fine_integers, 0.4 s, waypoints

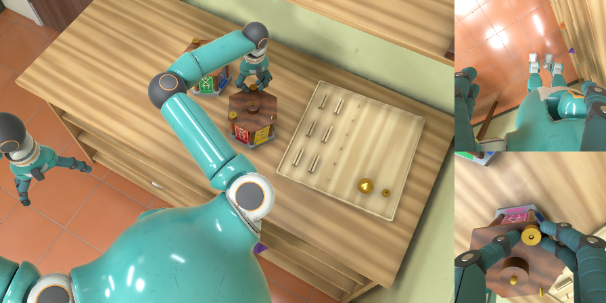R 452 -464 144, 0 0 -100, -12 -99 0, 24, tips 0 -21 145, 12 20 146, -12 20 146. L 300 146 377, 0 0 -100, 0 -100 0, 126, tips 0 75 145, 12 -74 147, -12 -74 147. Base. Camera -225 -51 1257, 41 -19 -89, -47 -88 -3
45243,-46365,14365,-31341,1943,-33,2440,0,-2117,14510,1152,2040,14643,-1151,2026,14598,30000,14602,37670,-31406,-3,-32,12610,0,7515,14544,1151,-7408,14653,-1152,-7409,14653,0,0,0

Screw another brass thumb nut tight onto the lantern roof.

45278,-46328,14374,-31337,1976,-29,315,0,-1194,14342,1152,1230,14534,-1152,1427,14520,29990,14607,37646,-31425,9,3,12610,0,7515,14544,1152,-7408,14653,-1152,-7409,14653,34,-10,-4
